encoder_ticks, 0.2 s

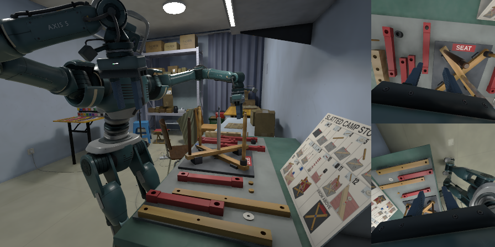R joints 115 68 -93 111 116 -100 -56, 377 -281 336, -6 18 -98, -97 -24 1, 43. L joints 116 57 -124 87 -78 75 28, 515 375 214, 9 0 -100, 5 -100 0, 50. Torso joints 423. Base. Camera 750 -624 375, -49 85 -19, 87 50 -3
3355,2823,994,3311,3373,907,1408,43,3370,2697,641,3038,1164,2902,2369,50,423,0,0,2048

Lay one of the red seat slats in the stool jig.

3354,2822,994,3311,3373,907,1408,43,3299,2693,629,3013,1151,2852,2385,50,423,0,0,2048
